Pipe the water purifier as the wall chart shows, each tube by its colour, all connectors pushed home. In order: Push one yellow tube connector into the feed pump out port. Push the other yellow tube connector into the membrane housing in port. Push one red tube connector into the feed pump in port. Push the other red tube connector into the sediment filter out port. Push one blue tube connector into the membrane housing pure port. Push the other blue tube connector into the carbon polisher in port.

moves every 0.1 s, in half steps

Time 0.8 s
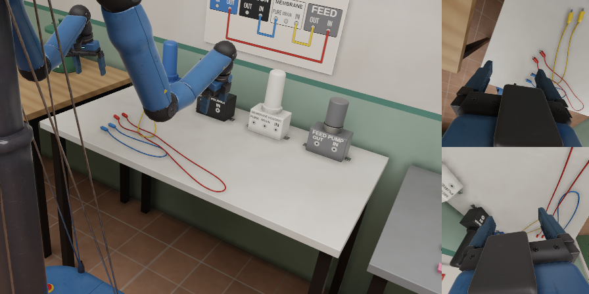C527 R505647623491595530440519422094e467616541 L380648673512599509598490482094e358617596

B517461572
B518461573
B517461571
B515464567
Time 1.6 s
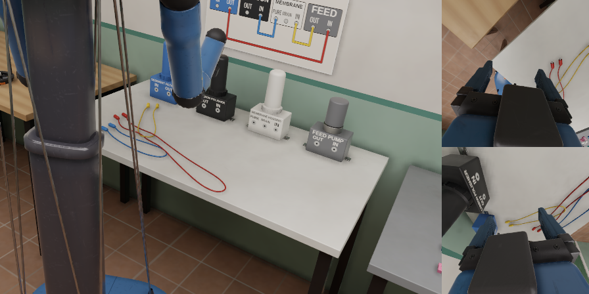C527 R491647659481595524471518406094e485616569 L356648661508599512598490518094e363617580

B502494512
L497498497
hold
hold
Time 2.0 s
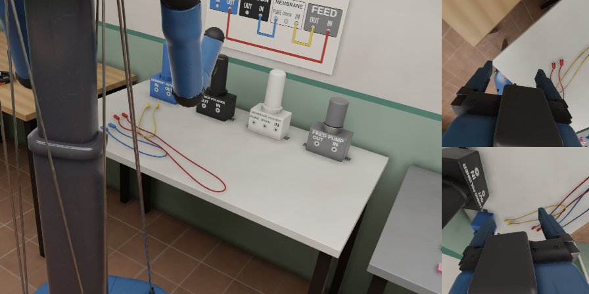C527 R489647660481595524473519406094e485616571 L355648660508599513598489519094e363617579

hold
hold
hold
hold
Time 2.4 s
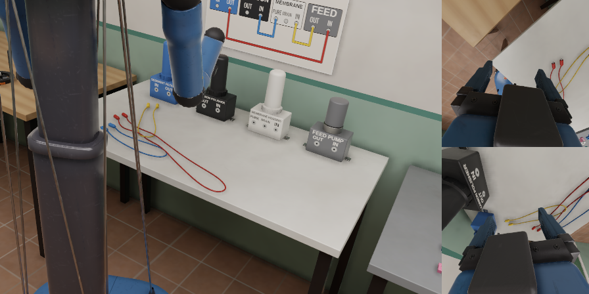C527 R490647660481595524472519406094e485616571 L355648661508599512598490519094e363617579

hold
R491500505503490497460
R483502514507480492460
R472504525512466486460
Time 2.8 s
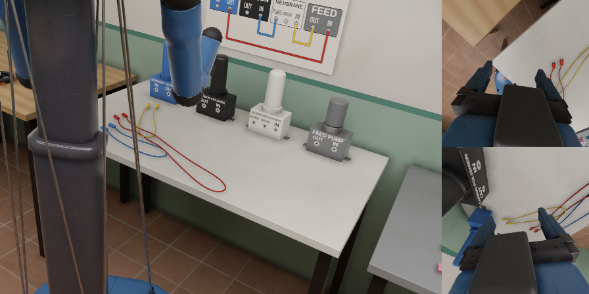C527 R488647661481595525480522404094e484616572 L355648660508599513598490519094e363617579

R461508534516452482500
R456508538517446479460
R455506536517444476462
R455506536517444476500
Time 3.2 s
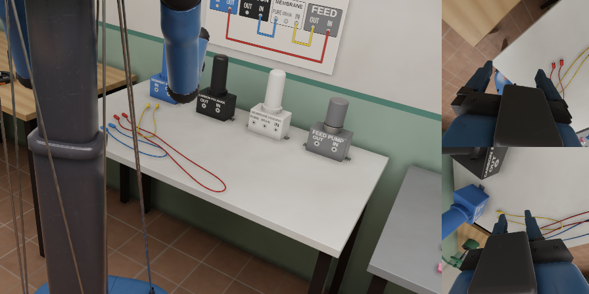C527 R477649670486594531528533410033e480615575 L355648660508599512598490519094e363617579

R455508536515446477500
R456508538514446476500
R456506538514446476500
R455506536513446474500
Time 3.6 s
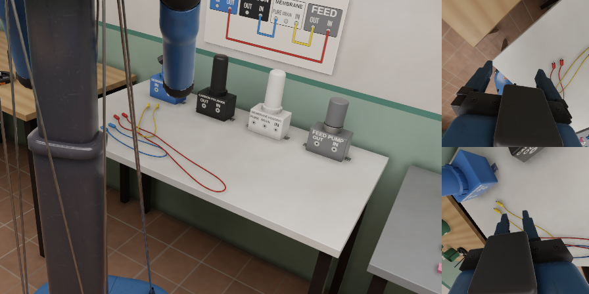C527 R468651679490593535568533434031e476613579 L355648660508599512598490519094e363617579

R456506538512446473500
R456506538510446474500
R455506536510448474500
R455508536510448471500
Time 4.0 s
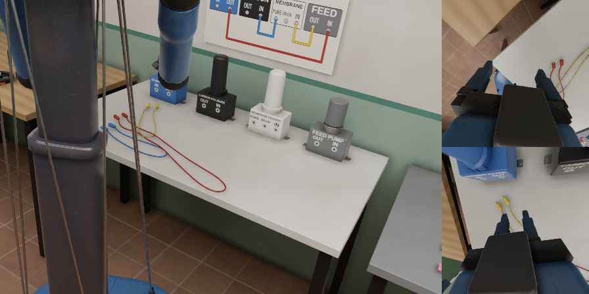C527 R458653687494592539593519470031e471609584 L355648660508599512598490519094e363617579

R455506536509446473500
R458506534507450474500
R463504530507458477500
R470504524503474485500
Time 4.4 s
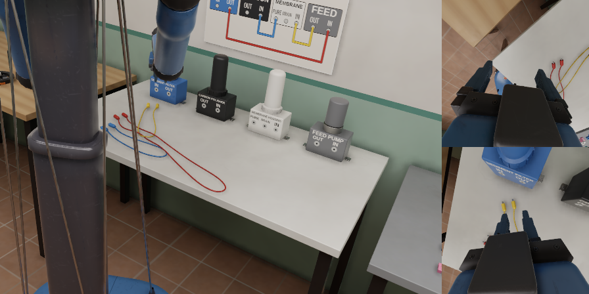C527 R449655694497591542600501505031e466604591 L355648660508599512598490519094e363617579

R477502519
R488502510
hold
hold
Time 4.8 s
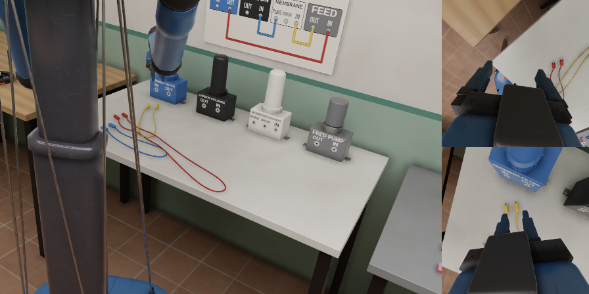C527 R446655696498591542600500506031e464601594 L355648660508599512598490519094e363617579

hold
hold
hold
R500502500 L500504500
R500514500e500516500 L500514500e500516500
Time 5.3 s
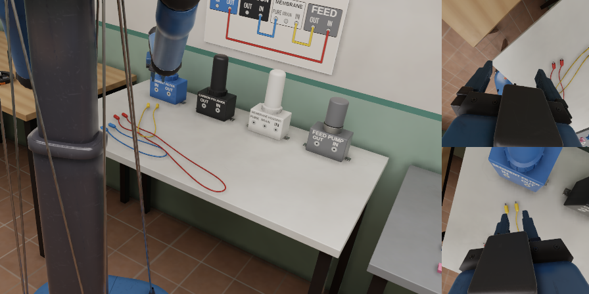C527 R446655696498591542600500506031e464601593 L355648660508599512598490519094e363617579

R500530500e500534500 L500530500e500534500
R499544498e502544499 L500544500e500544500
R500552500e500544500 L500552500e500544497
R500550500e500542500 L500550500e500542497
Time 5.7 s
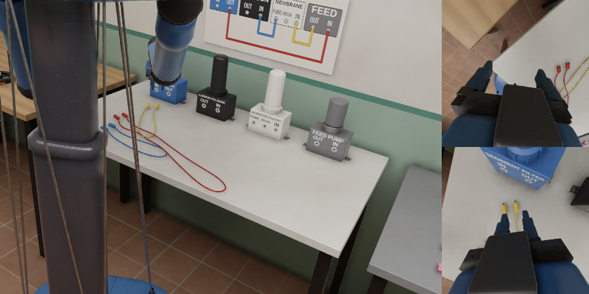C527 R446665696498591542600500506031e464609593 L355657660508599512598490519094e363626579

R500542500e500542500 L500542500e500540500
R500538500e500542500 L502538499e500540500
R500538500e502542499 L500538497e500540500
R500538500e502542499 L499540498e500540500
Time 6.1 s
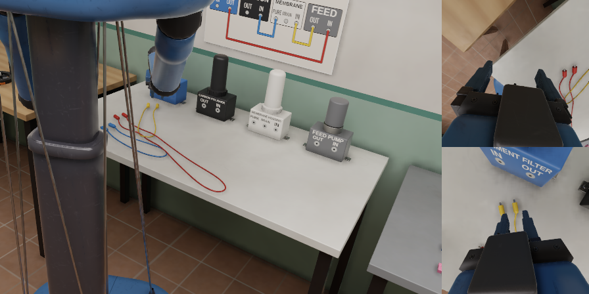C527 R446675696498591542600500506031e464618593 L355668660508599512598490519094e363635579

R500532500e502542499 L500534500e500540503
R500518500e502532499 L500518500e498530504
hold
hold
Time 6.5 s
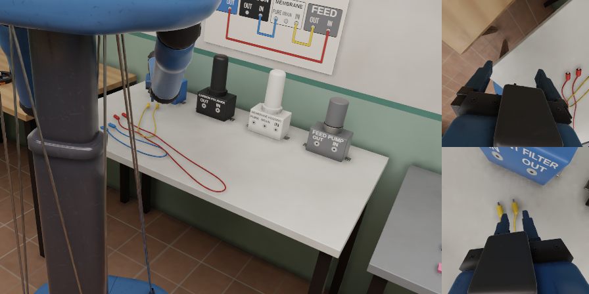C527 R446679696498591542600500506031e464625593 L355671661508599513598490519094e363641579

hold
hold
hold
R500512503500498500500
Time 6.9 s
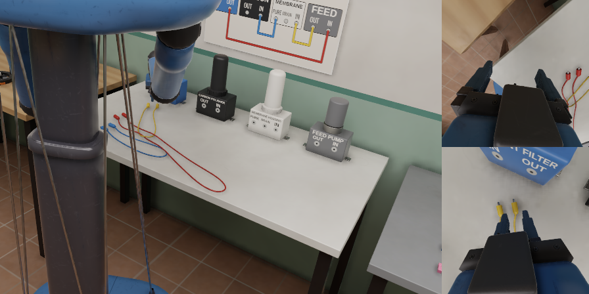C527 R446679696497591542600500506031e464625593 L355671660508599512598490519094e363641579

R499524508500496500500
R500534516500496500500
R499540518500496500500
R498534514
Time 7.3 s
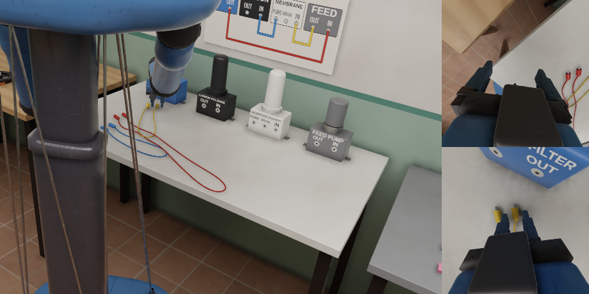C527 R446687700496591541600500509031e464621597 L355671660508599512598490519094e363641579

R501520507
hold
hold
R500500500
hold
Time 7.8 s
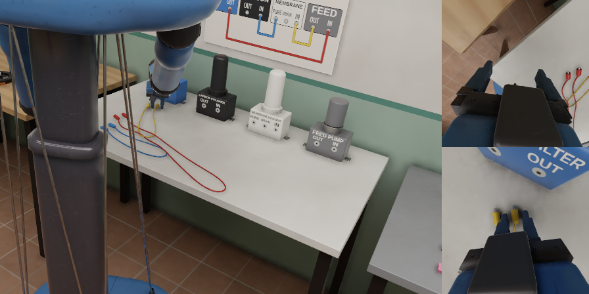C527 R446688700496591542600500509031e464619599 L355671660508599512598490519094e363641579

R500500500500500500469
hold
hold
hold
hold
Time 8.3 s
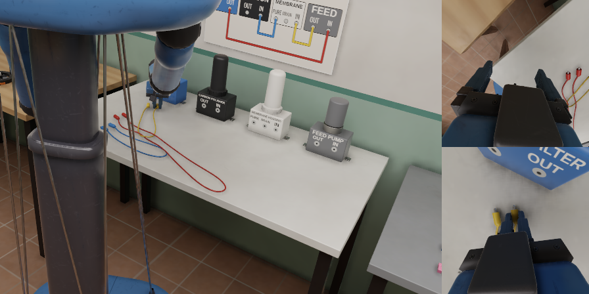C527 R446688700496591542600500509014e464619599 L355671660508599512598490519094e363641579

hold
hold
hold
R503484497
R511466494
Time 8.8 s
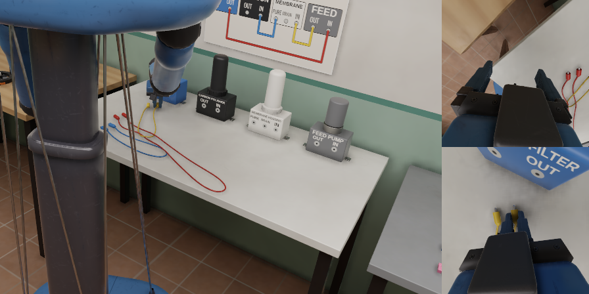C527 R447686700496591542600500509014e464620598 L355672660508599512598490519094e363641579

R533450481500504500500
R559442465500508500500
R576452451500508500500
R584466445500510500500
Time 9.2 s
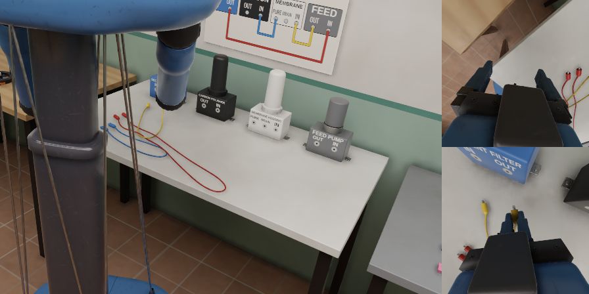C527 R460675692498591542600500504014e469629589 L355671660508599512598489519094e363641579

R586478444500512500500
R586484444499510498500
R587488443499510498500
R587490443499510498500
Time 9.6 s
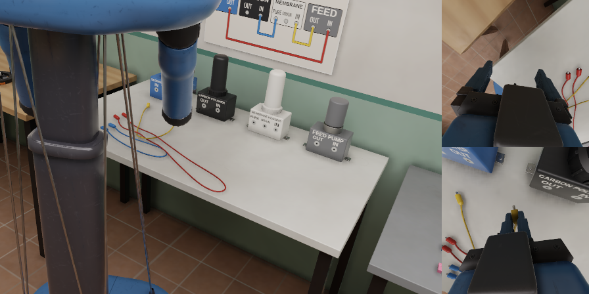C527 R479671679502591542600500496014e476637578 L355672660508599512598489519094e363641579

R589492441500510500500
R589494441500512500500
R588496440499512498500
R587496443499510498500
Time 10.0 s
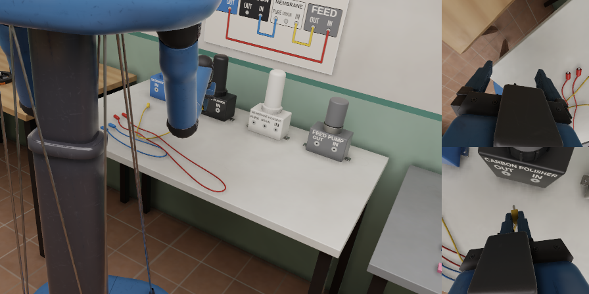C527 R499670666506591542599500488014e482642568 L355671660508599512598490519094e363641579

R587498443500510500500
R587498443500510500500
R588498440500510500500
R589498441499512498500
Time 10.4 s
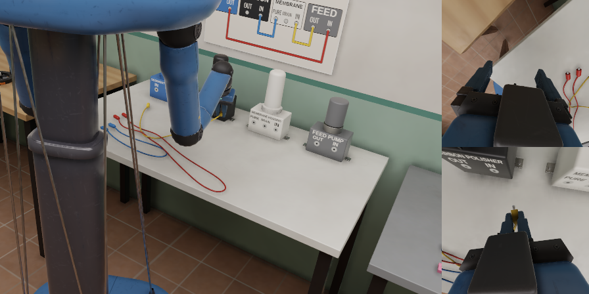C527 R518670653508591541598500480014e486644559 L355671660508599512598489519094e363641579

R587500443499512498500
R587502443500510500500
R587502443500510500500
R589502444499510498500
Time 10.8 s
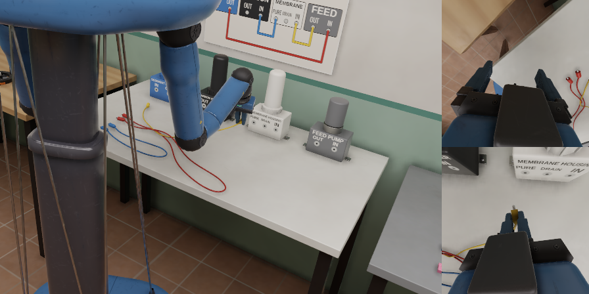C527 R538670640512591541596500472014e490645554 L355671660508599512598489519094e363641579

R589502444499510498500
R589502444500512500500
R590502446500512500500
R590504446500510500500
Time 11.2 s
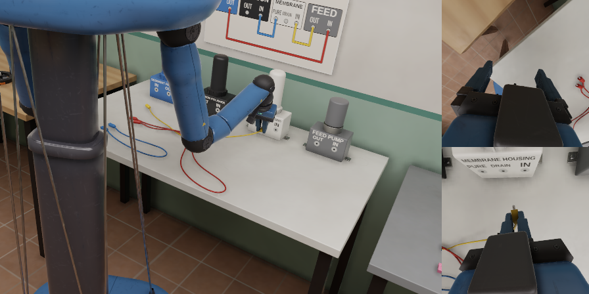C527 R557671628515591540593500465014e495645552 L355671660508599512598489519094e363641579

R591506447499510498500
R592506449499512498500
R592506452500512500500
R593510456500510500500
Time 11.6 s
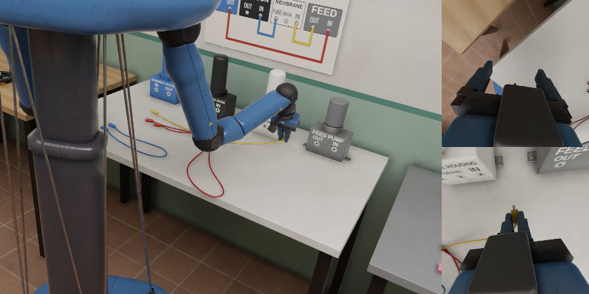C527 R578673617517591538590501457014e503643552 L355671660508599512598489519094e363641579

R596514464499510498500
R597518474499510498500
R587522500500510500500
R573522521500508500500
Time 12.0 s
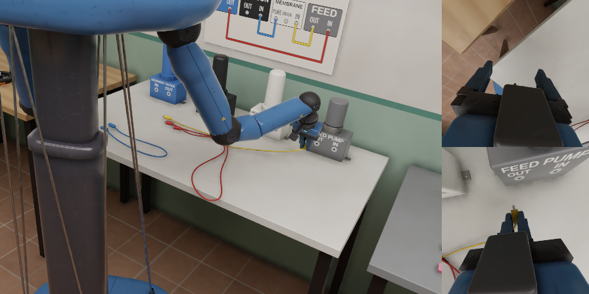C527 R598677614520591537587501451014e515637554 L355671660508599513598490519094e363641579

R548516528500506497500
R523508525
R505502516
hold
